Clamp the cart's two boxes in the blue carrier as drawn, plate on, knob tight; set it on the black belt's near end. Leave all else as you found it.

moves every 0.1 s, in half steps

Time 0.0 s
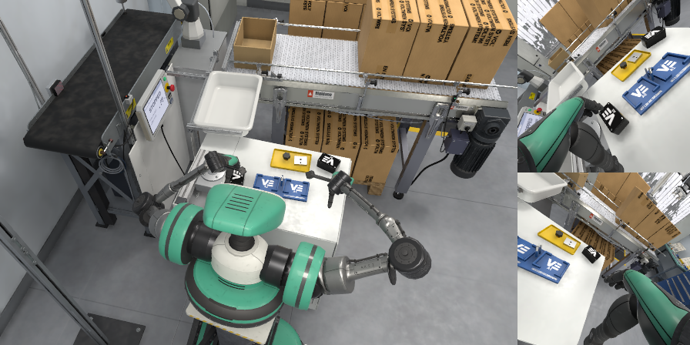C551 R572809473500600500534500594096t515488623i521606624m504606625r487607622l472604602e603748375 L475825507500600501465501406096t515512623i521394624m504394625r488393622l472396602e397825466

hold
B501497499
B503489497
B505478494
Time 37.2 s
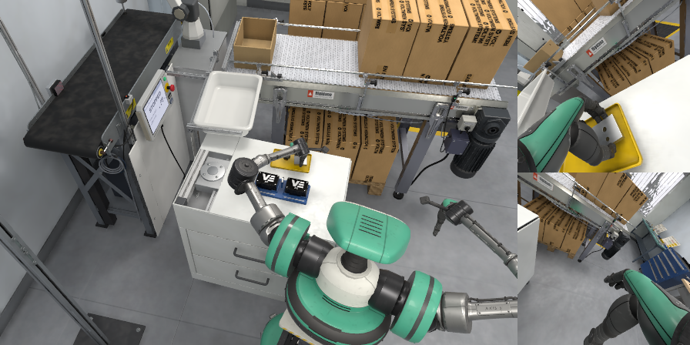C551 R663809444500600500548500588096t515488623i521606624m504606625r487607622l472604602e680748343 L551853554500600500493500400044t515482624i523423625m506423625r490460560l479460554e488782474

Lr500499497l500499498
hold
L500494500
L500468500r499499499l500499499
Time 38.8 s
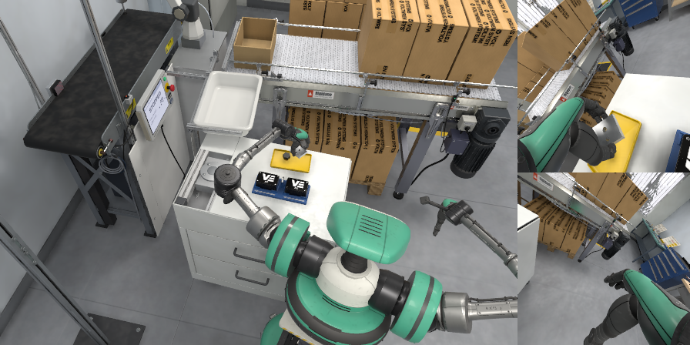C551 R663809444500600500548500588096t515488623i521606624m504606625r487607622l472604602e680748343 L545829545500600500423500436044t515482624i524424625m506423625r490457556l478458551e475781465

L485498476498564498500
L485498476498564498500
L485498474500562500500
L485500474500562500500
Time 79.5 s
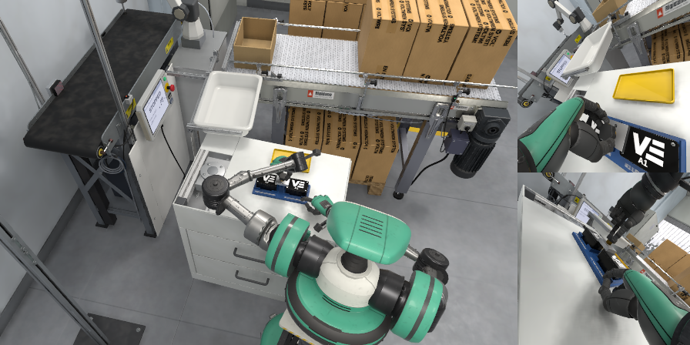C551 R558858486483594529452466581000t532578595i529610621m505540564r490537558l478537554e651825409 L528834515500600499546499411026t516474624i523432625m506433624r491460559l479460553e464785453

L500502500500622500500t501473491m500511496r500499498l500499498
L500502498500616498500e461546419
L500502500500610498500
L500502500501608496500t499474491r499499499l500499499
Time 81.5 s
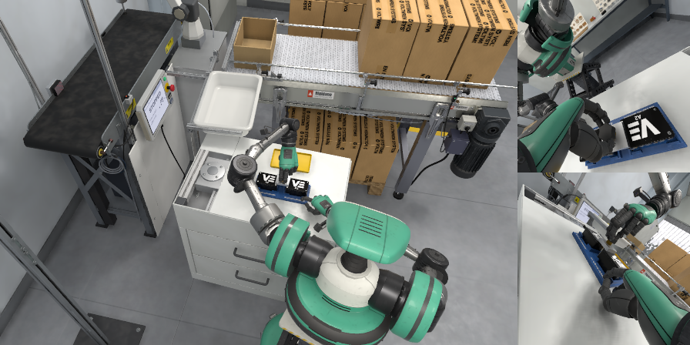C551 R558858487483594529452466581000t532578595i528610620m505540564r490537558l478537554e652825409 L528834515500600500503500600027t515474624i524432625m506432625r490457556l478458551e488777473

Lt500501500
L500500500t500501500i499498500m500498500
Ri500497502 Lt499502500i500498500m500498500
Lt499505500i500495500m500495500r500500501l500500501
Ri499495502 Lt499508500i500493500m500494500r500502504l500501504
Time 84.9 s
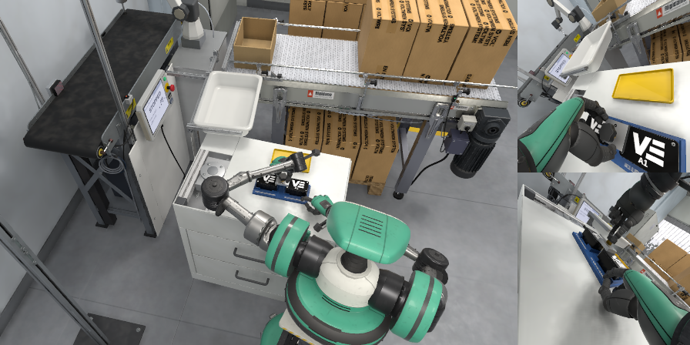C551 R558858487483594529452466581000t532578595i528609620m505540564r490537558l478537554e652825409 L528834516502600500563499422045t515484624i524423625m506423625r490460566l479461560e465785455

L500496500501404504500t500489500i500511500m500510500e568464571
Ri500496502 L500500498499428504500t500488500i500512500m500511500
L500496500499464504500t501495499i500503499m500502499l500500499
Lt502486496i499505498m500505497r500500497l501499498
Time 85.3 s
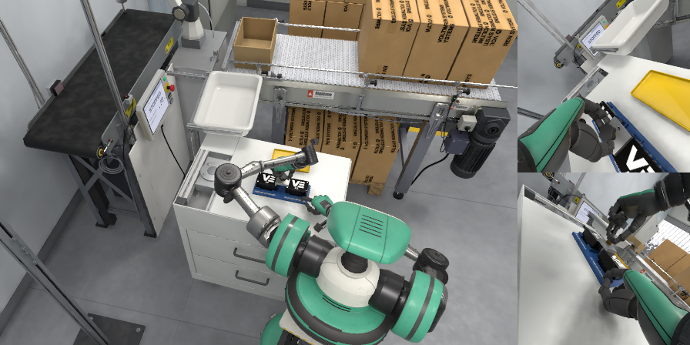C551 R558858487483594529452466581000t532578595i529610621m505540564r490537558l478537554e652825409 L528834515500600500589500455030t514476624i524432625m506431625r490460566l478461559e475780465

Lt504476492i498510496m499510495l501500497
Lt504474492i498512497m499512496r500500497l501500497
Lt503474492i498513497m499513496r500500497l500500497
L498498502500512500500r500500497
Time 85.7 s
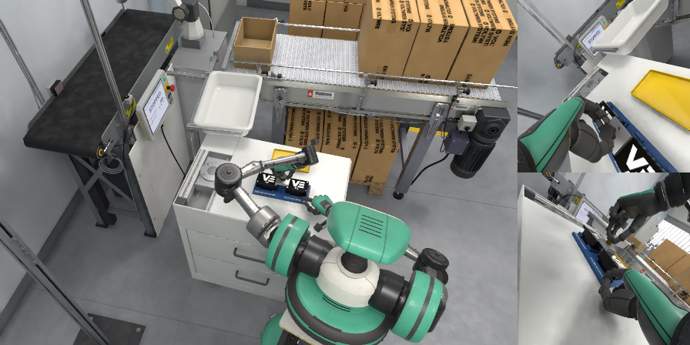C551 R558858487483594529452466581000t532578595i529609621m505540564r490537558l478537554e652825409 L528834515500600500589500454026t514474624i523433625m506433624r490460562l479461556e476780465

Ri499496502 L498500500500536500500t503474491m500512496r500500497l501499498
L500500500500564498500r500500497l501499498
L500500500500590498500
L498502500500606500500r500499497l500500498
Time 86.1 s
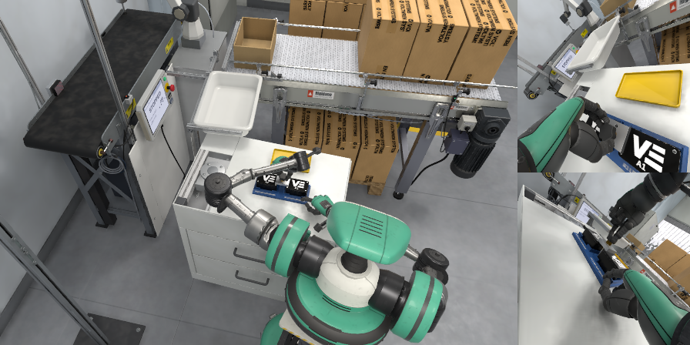C551 R558858486483594529452466581000t532578595i528610622m505540564r490537558l478537554e652825409 L528834515500600500554500416026t515474624i523433625m506433624r491460559l479460553e467783457

L500502500500612500500e436542410
L500502500498612498500
Ri500496502 L500502500498612498500t501474491m500511496r499499499l500499499e460542421
L500502500500612498500
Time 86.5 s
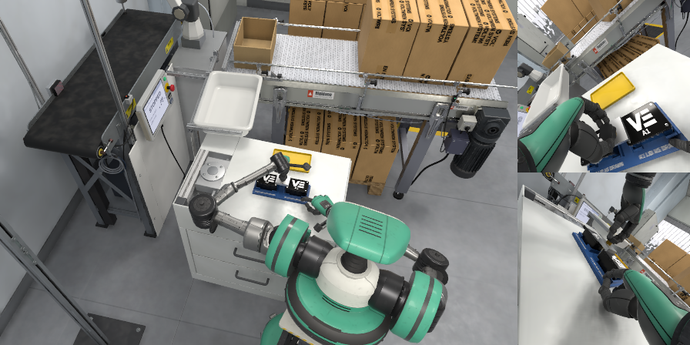C551 R558858486483594529452466581000t532578595i528610622m505540564r490537558l478537554e652825409 L528834515499600500477499403026t515474624i523432625m506433624r490459557l479459552e456791440

L500502498500610498500
Ri500498501 L498502500498606498500t501475491r500498499l500499499e496510489
L500502500498606498500
L500502500498608498500
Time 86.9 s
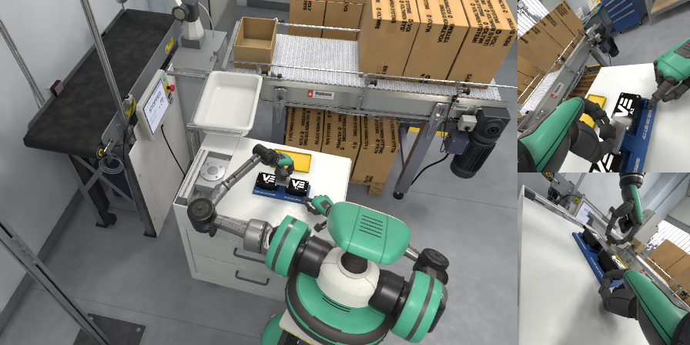C551 R558858486483594529452466581000t532578595i529610622m505540564r490537558l478537554e652825409 L528834515499600501416500446026t515474624i523432625m506433625r490457556l478458551e455794438

Ri500497501 L500502500498610498500
L500502500497610497500
L500502500496612499500
Ri500498500 L500502500498612500500
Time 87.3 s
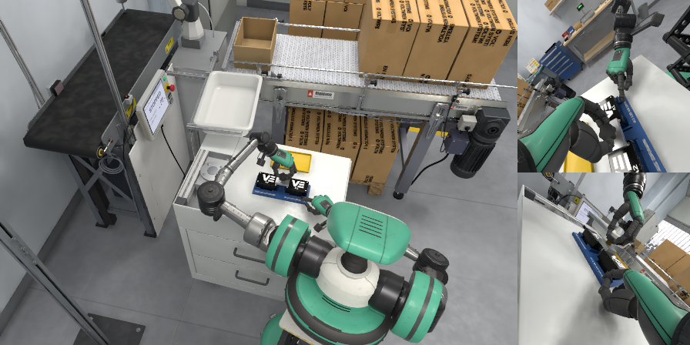C551 R558858486483594529452466581000t532578595i529610622m505540564r490537558l478537554e652825409 L528834515500600501401500512026t515474624i523432625m506432625r490457556l478458551e462787450

L500502500498612500500e568456583
L500500500498612502500
Ri500496501 L500500500498612502500
L500502500498610502500e576478556
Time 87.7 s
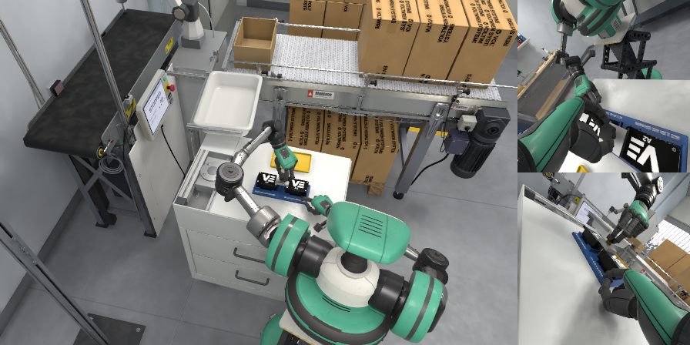C551 R558858487483594529452466581000t532578595i529610621m505540564r490537558l478537554e652825409 L528834515501600500448500586026t515474624i523432625m506433625r490457556l478458551e476780466

L500500500500602502500
L500500500500586502500
L502500498498560502500e536488520
L500500498500536502500t500483496i499508498m500507498
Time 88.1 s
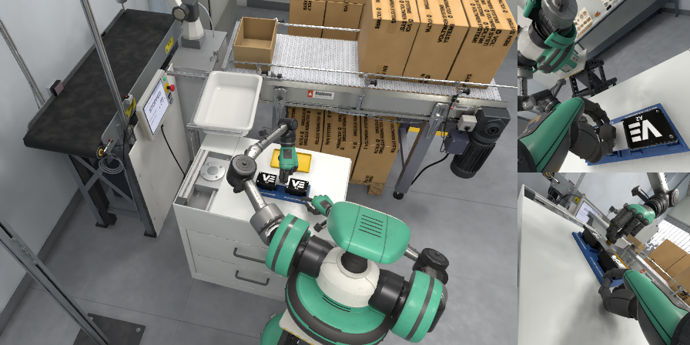C551 R558858487483594529452466581000t532578595i529610621m505540564r490537558l478537554e652825409 L528834515501600500497500600026t515474624i523433625m506433625r490457556l478458551e487777472

L500500500500516502500t500496499i500502499m500502499
Ri499496502 Lt500501500i500499500m500499500
Lt500501500i500498500m500499500
Lt500501500i500498500m500498500
Lt500502500i500498500m500497500
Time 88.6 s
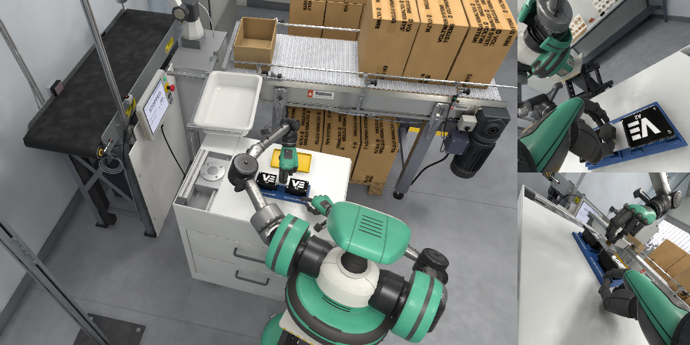C551 R558858486483594529452466581000t532578595i529610621m505540564r490537558l478537554e652825409 L528834515500600500504500600031t515477624i524430625m506431625r490457556l478458551e488776473

Lt500507500i500494500m500493500r500501502l500501501
Lt500507500i500494500r500504504l501502505
Ri499496501 Lt500505500r500501505l500501504
Li500498500r500501503l501502504
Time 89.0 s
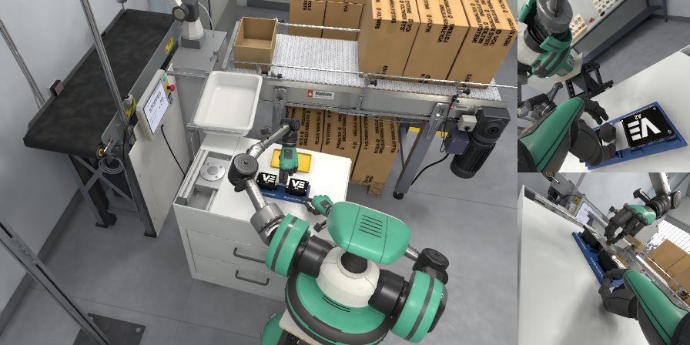C551 R558858486483594529452466581000t532578595i529610621m505540564r490537558l478537554e652825409 L528834515500600500504500600044t515483624i524424625m506424625r490459560l478460554e488776473

Lr500499504l500501504
Ll501501504
Lr500499503l500500503
Lr500500502
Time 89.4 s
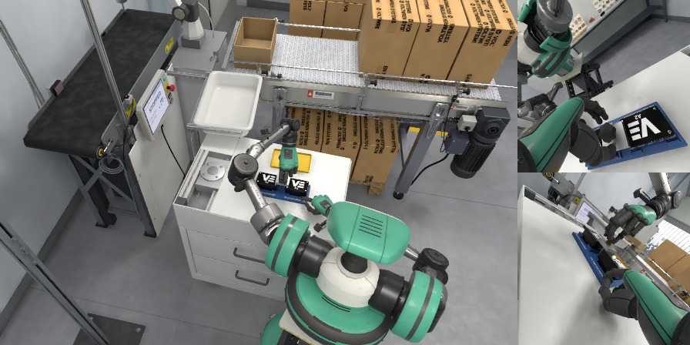C551 R558858486483594529452466581000t532578595i529610621m505540564r490537558l478537554e652825409 L528834515500600500504500600045t515484624i524424625m506424625r490458564l479461559e488776473

Ll500500501
L500500500500492500500r500501501
L500500500500468500500r500501501
L500500500500440500500
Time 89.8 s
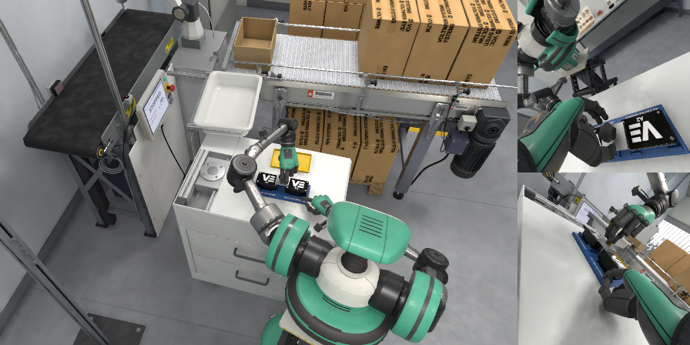C551 R558858486483594529452466581000t532578595i529610621m505540564r490537558l478537554e652825409 L528834515500600500489500599045t515484624i524424625m506424625r490459566l479461560e487777472

L500500500502412500500
L498500500502396500500e433514458
L498498500500388498500
L500498498500386498500
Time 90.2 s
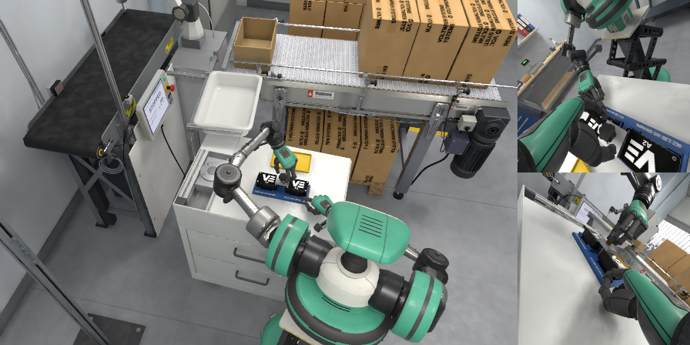C551 R558858487483594529452466581000t532578595i529610621m505540564r490537558l478537554e652825409 L528834515499600500424500565045t515484624i524424625m506424625r490460566l479461560e475780464

Ri500496502 L500500498500386500500
L500500500502388500500
L500498500502388498500
L500498500502388498500e453548418
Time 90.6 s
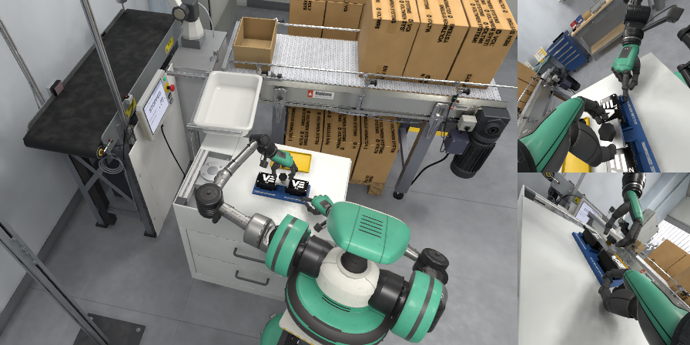C551 R558858486483594529452466581000t532578595i529610622m505540564r490537558l478537554e652825409 L528834515499600499401499490045t515484624i524424625m506424625r490460566l479461560e461788449

L500498500502388498500
L504500501502392498500
L502500500502394500500
L502498500502396500500
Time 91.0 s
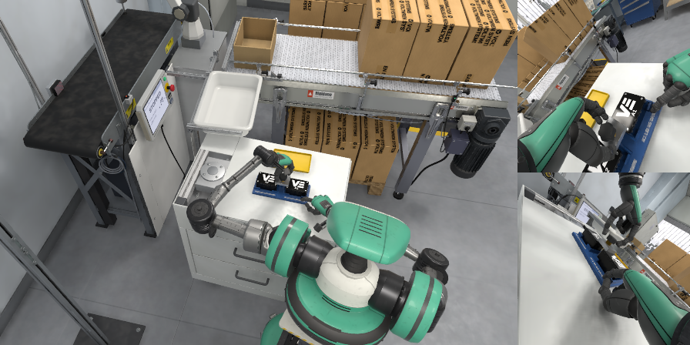C551 R558858486483594529452466581000t532578595i529610622m505540564r490537558l478537554e652825409 L528834515500600499429499429045t515484624i524424625m506424625r490460566l479461560e455794437

Ri500497501 L502498500502396500500e502498502
L500500500502394502500
L500498502502390502500
L502498502502388502500
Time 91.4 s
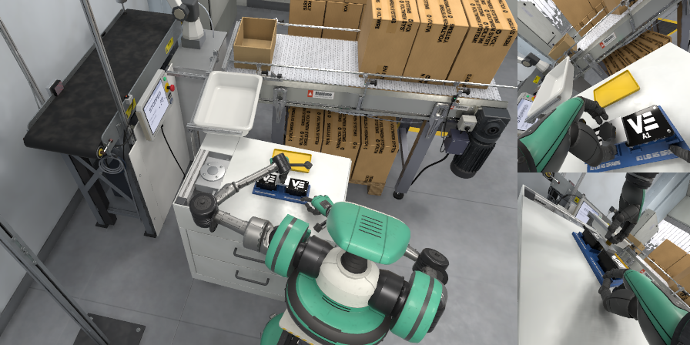C551 R558858486483594529452466581000t532578595i529610622m505540564r490537558l478537554e652825409 L528834515501600499498499400045t515484624i524424625m506424625r490460566l479461560e457791441

Ri499496501 L502498502501388504500
L500498502501388504500t500498500i500501500m500501500
L500498500501398504500t500493500i500507500m500506500e568458583
L500498500501412504500t500488500i500512500m500511500
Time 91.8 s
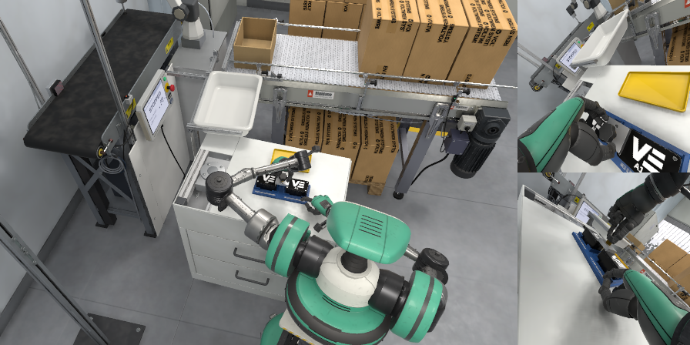C551 R558858487483594529452466581000t532578595i529610621m505540564r490537558l478537554e652825409 L528834515501600501574499433037t515480624i524428625m506427625r490460566l479461560e468783458

L500498500499444504500t500495500i500505500m500505500
L500500500t501492498i500503499m500503499r500500499l500500499
L500500500500496502500t502483496i499506498m500505498r500500497l501500497
Lt503474492i498512497m499511496
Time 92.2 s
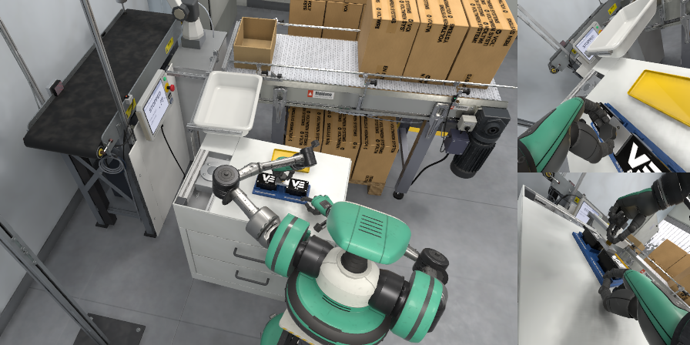C551 R558858486483594529452466581000t532578595i529610621m505540564r490537558l478537554e652825409 L528834515500600501585500447028t514474624i524432625m506432624r490460564l479461558e474781463

Lr500500497l501499497
Lt503474492i498514497m500513496r500500497l501500497
L500498502498522500500i499514496l500500498
L500500502498552500500t503480494i499511497m500509497r500500497l500500498
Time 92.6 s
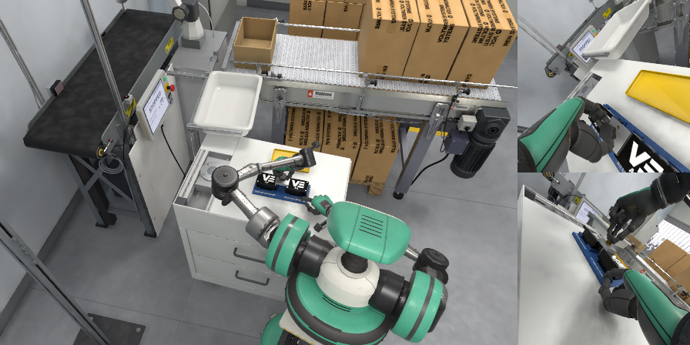C551 R558858486483594529452466581000t532578595i529610621m505540564r490537558l478537554e652825409 L528834515500600500579500438026t514474624i524433625m507433625r490460560l479461555e473781463

L500500500500584498500t502482495i499509497m499508497l500500498
L498502500500606498500t502480494r500499497l500499498
L500502500500618498500t502477493i498511497m500510496l500499498e432546403
L500502498500620500500t502474492i498513497m500511496
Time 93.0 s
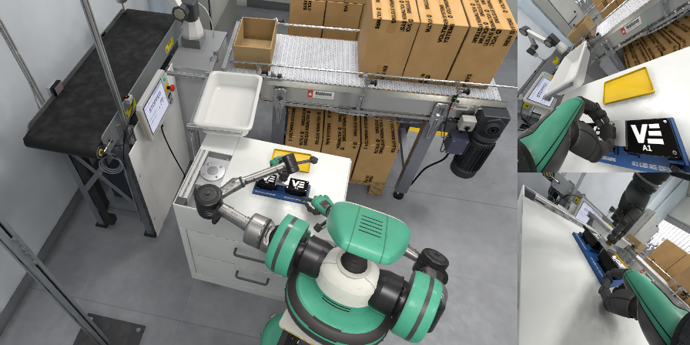C551 R558858486483594529452466581000t532578595i528610621m505540564r490537558l478537554e652825409 L528834515500600499525499403027t515474624i524432625m506433624r491459558l479460552e460788448

Ri500496502 L500502498500616498500t502473491r499499499l500499499e462544422
L500502498498610498500t502474491i499514496m500512496
L500502500498606498500r499499499l500499499
L500502500498606498500
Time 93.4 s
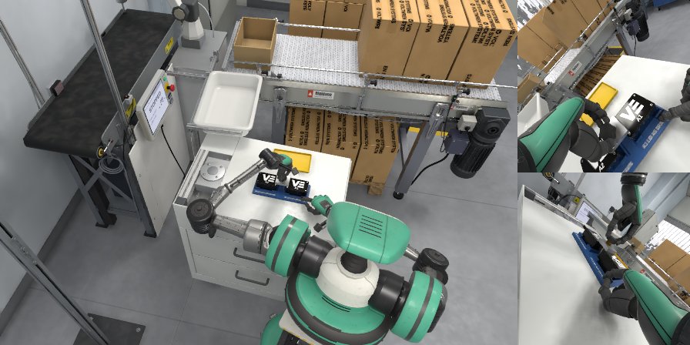C551 R558858486483594529452466581000t532578595i529610622m505540564r490537558l478537554e652825409 L528834515499600500440499420026t515474624i524432625m506432625r490458556l478459551e455793437

L500502498498606498500
L500502498498608498500
Ri500497501 L500502498498610498500
L500502500498614498500t502476492i498513497m499511496r500499499
